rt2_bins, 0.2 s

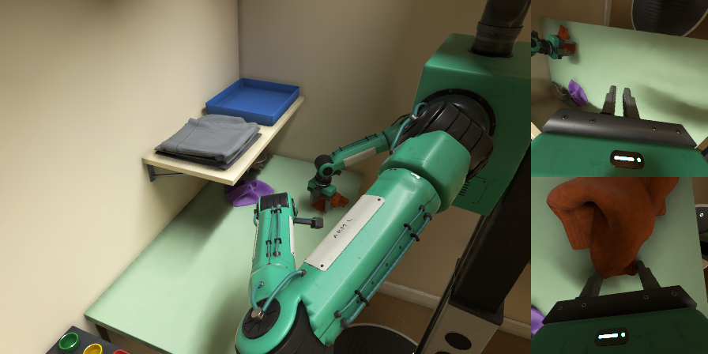R 462 -279 13, 0 -1 -100, -99 15 0, 62. L 373 201 269, 8 -49 -87, -15 85 -50, 13. Base. Camera 63 836 953, 43 -71 -56, -85 -53 2

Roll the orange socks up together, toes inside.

0 128 128 128 129 128 128 114 128 128 128 128 128 128 224 128 128 128
